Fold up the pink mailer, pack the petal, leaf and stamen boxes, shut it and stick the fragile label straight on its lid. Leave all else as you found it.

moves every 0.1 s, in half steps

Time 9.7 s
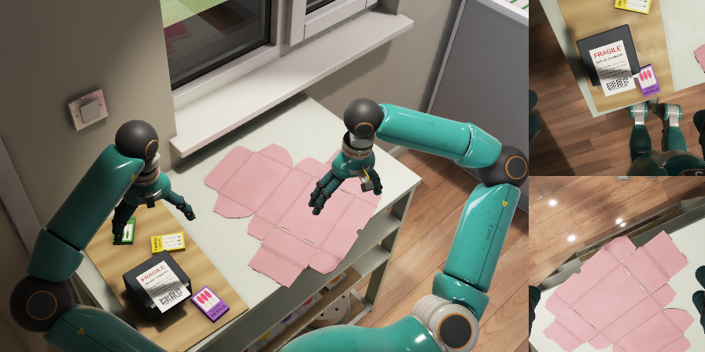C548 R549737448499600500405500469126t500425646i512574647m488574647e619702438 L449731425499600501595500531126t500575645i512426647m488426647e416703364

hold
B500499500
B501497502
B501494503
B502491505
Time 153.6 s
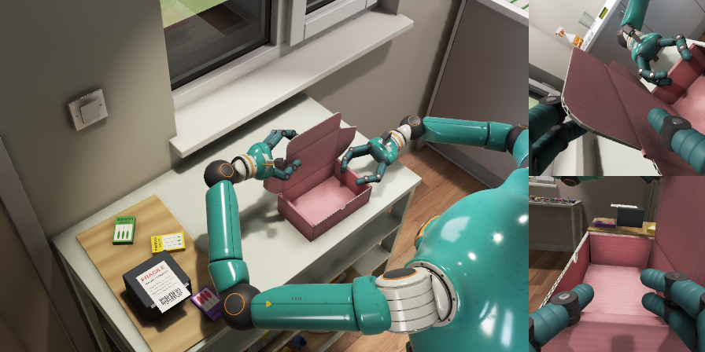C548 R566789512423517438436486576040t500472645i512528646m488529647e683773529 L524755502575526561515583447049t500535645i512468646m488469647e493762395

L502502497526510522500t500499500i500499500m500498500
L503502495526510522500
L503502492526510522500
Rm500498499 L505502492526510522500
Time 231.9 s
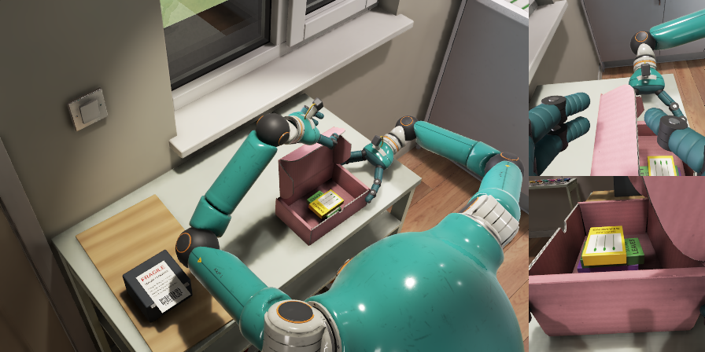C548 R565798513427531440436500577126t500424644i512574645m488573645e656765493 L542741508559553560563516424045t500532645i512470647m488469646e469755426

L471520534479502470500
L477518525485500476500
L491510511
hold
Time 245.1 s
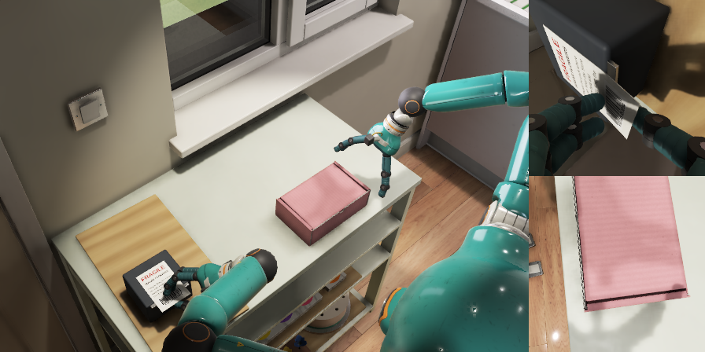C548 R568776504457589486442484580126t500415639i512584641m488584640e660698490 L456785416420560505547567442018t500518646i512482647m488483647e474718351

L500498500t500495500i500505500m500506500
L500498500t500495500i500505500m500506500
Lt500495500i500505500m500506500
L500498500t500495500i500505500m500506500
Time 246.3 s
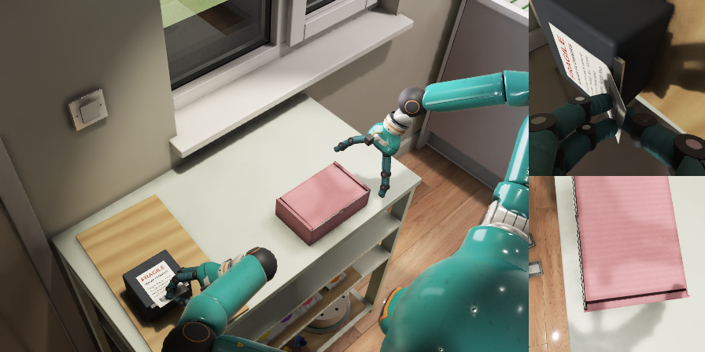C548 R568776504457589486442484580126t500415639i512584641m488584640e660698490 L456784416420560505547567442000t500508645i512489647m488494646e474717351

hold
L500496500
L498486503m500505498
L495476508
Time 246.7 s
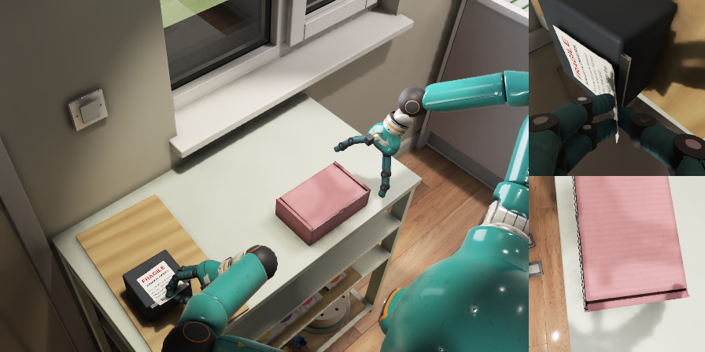C548 R568776504457589486442484580126t500415639i512584641m488584640e660698490 L456782416420560505547567442000t500507644i512491647m488495646e474717351

L491470511
L490468512
L489466514
L486464515500498500500
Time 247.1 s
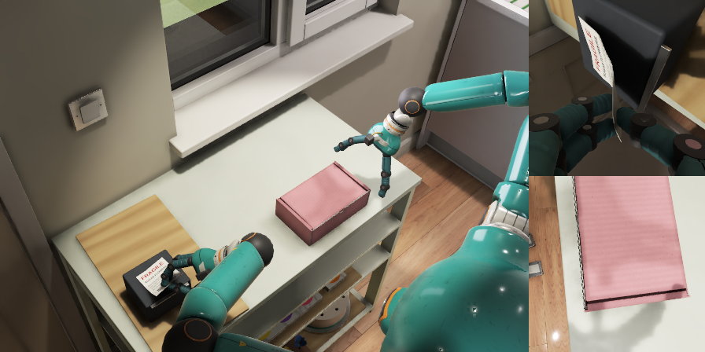C548 R568776504457589486442484580126t500415639i512584641m488584640e660698490 L453774419420560505547567442000t500507644i512491647m488495646e475713350

L486460515e507476504
L486456517
L488452519
L488452516
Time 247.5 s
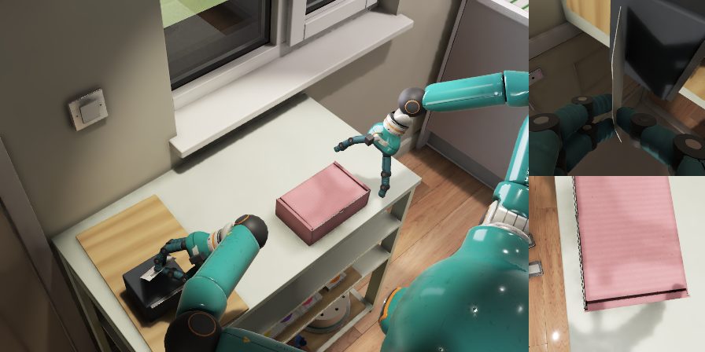C548 R568776504457589486442484580126t500415639i512584641m488584640e660698490 L450764423420560505547567443000t500507644i512491647m488495646e476709351

L492468509
hold
hold
hold
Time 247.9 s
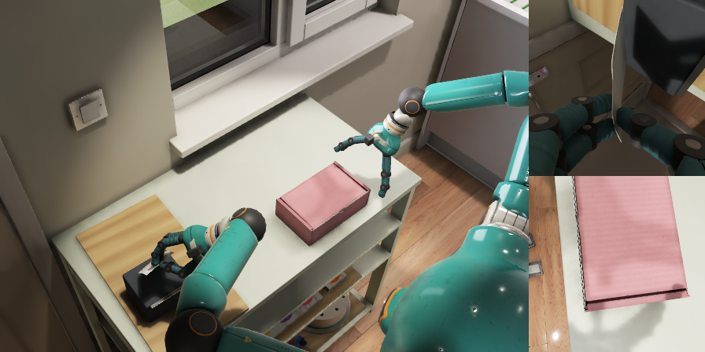C548 R568776504457589486442484580126t500415639i512584641m488584640e660698490 L450762424420560505547567443000t500507644i512491647m488495646e477707351

R495498504494498506500t500509506i500490506m500492505 L534498524500516500500
R492496509488498511500t500512506i500486506m500489506 L570496547500534500500e505488518
R492496512485498512500t500513505i500486505m500489506 L582494557500538500500e508486524
R492496512485498512500t500510502i500488502m500489503 L580496556500538500500e507490526
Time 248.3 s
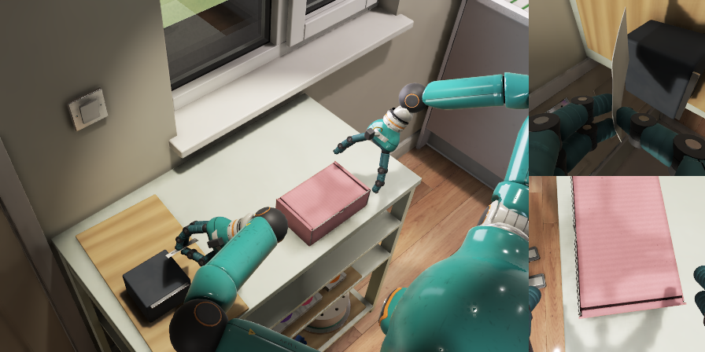C548 R567775505451584478442487580126t500427645i512570647m488574646e661702492 L464761434423560523533567433000t500507644i512491647m488495646e478705354

R491498511485498512500i500495500 L579496555500538500500e507494526
R490496508485496512500t500502500i500496500 L580496554501538498500e510496528
R490496508484496514500t500502500i500497500m500496500 L580496556501538498500e509494527
R491498511484498514500t500502500i500497500m500496500 L579494555500538500500e511496531
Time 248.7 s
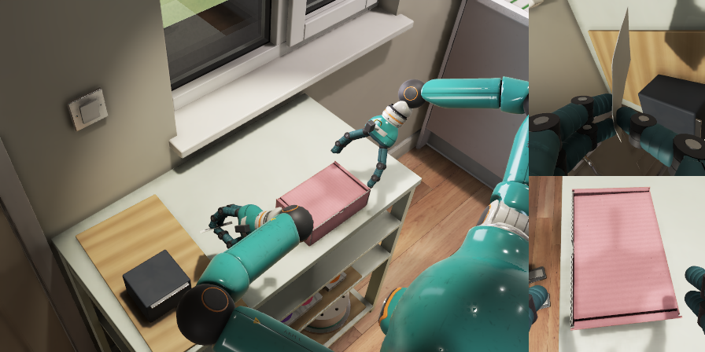C548 R564774507444576467441491580116t500432646i512564647m488566647e662710495 L482760447433560544512567427000t500507644i512491647m488495646e480704360

R491498511485498512500t500503500m500496500 L579498555500538500500e512498529
R492496509486498510500t500504500 L577498554500538500500e512498529
R494496506493498507500t500506502i500495501m500496501 L574498552500536500500e513500528
R499500502498500503500t500501500i500500499m500500499 L570500550501534498500e512502526
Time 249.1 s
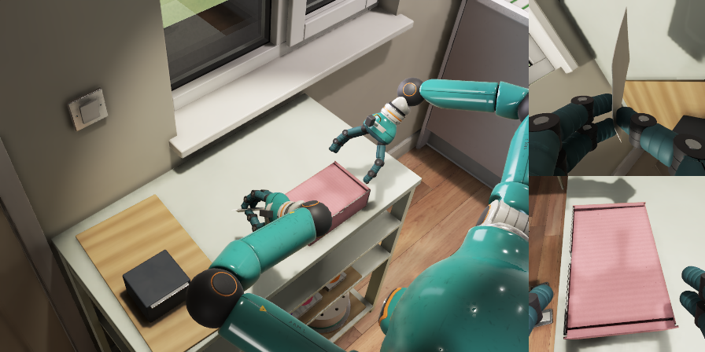C548 R563773509440569460440494580108t500437647i512561647m488562647e662717497 L499759460448560561491567426000t500507644i512491647m488495646e483704367

Rt500505501i500495501m500496501 L565504547501532498500
R498500499t500513501i500490501m500489501 L563504546500530500500t500497499i500504498m500506498
Rt500499499i500502500m500502500 L562506547500530500500
R500500500i500505499 L562506547501530498500e513510528
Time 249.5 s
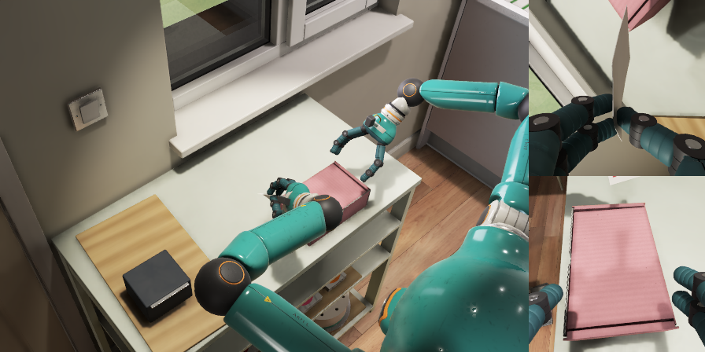C548 R563773508439569460441494580099t500442647i512558648m488558648e662717497 L514760470463560571474567430000t500507645i512491646m488495646e486706374

L562508544501530498500e514506526
Rm500503499 L562506544500530500500e516506527
L562508544500532500500e516510527
L562508547500532500500e518510528
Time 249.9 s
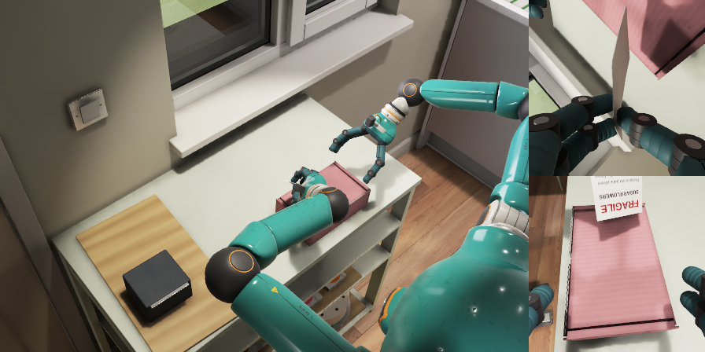C548 R563773508439569461441494580109t500437646i512562647m488563647e662717497 L528762481481560578459567438000t500508645i512492646m488495646e490707380

L561508546500530500500e519510529
L562506544501530498500e524510532
L563506546501530498500e524508530
L557506544500528500500
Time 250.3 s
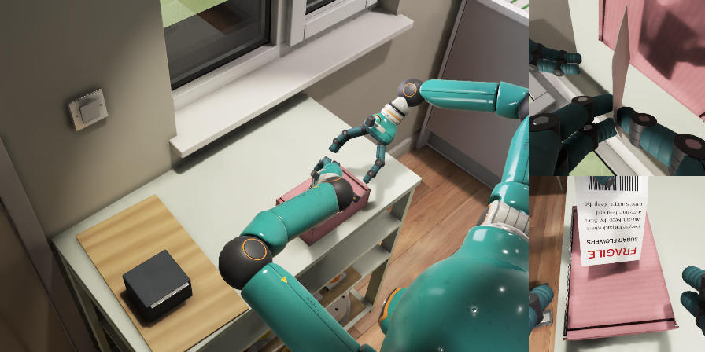C548 R563773508439569461441494580109t500436646i512563647m488563647e662716497 L542764491499560580446567449000t500508645i512492646m488495646e495709388

L535504527500518500500
L512500508
hold
hold
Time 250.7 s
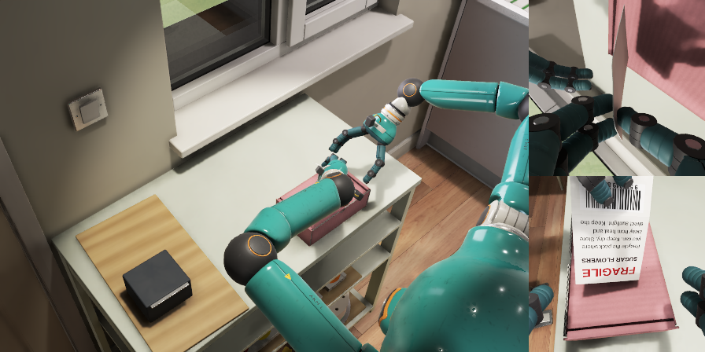C548 R563773508439569461441494580109t500436646i512563647m488563647e662716497 L545764493503560580443567452000t500508645i512492646m488495646e497710390

hold
hold
R501504503508488503500 L508512505509504508500
R502506504516476505500 L515524510518508516500
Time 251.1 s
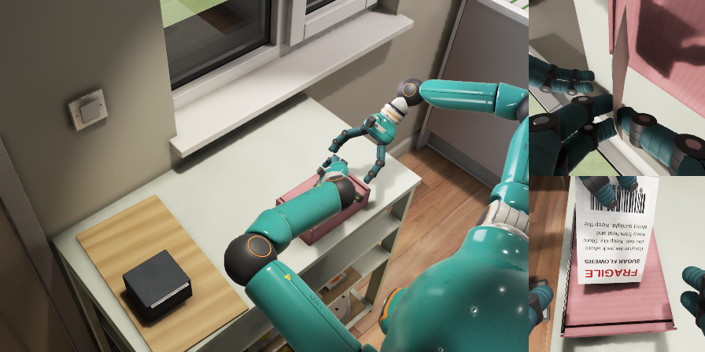C548 R563774509441570460436490576109t500436646i512563647m488563647e662718497 L546766494503557582439566456000t500508645i512492646m488495646e497712391

R503508507520470506500 L512532508520508517500
R503508507520470506500 L503528499516506512500
R502508504520472506500 L492528490508504505500
R502506504520472506500 L482526484503502502500i500503499m500506497
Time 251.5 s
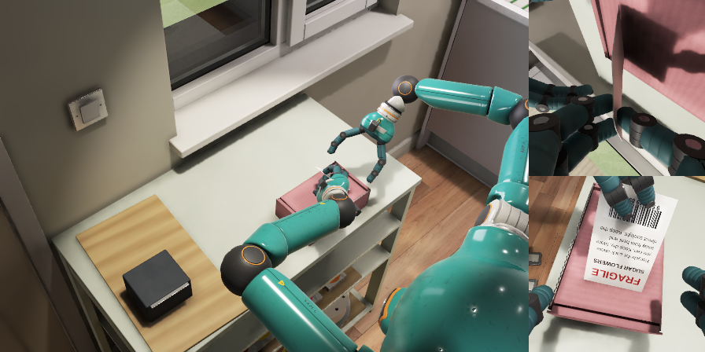C548 R564775510447574458422476557109t500436646i512563647m488563647e661724499 L546772494502549587432565465000t500508645i512492646m488495646e496721391

R503508502520472506500 L479530482
R502508504518472505500e490512505 L479532484e484518485
R502508504518472505500 L484532485
R502506504519472507500 L484530488
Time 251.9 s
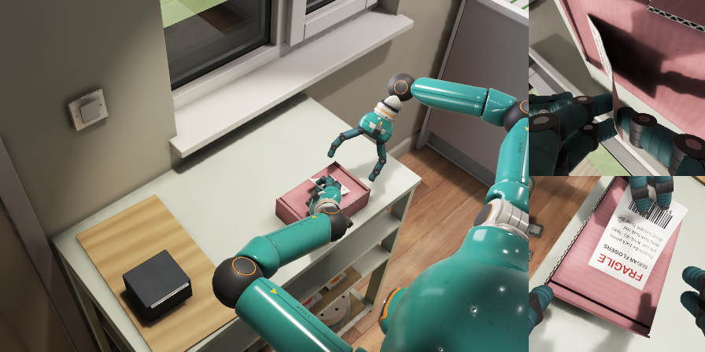C548 R564777511453577458413466535109t500436646i512563647m488563647e658728501 L542779490502549587432565465000t500508645i512491647m488496646e492726388

R503508502519470507500 L488532490
R502508504520470506500 L491528492
R502508504518472505500 L496518495
R502508504518472505500 L498506499
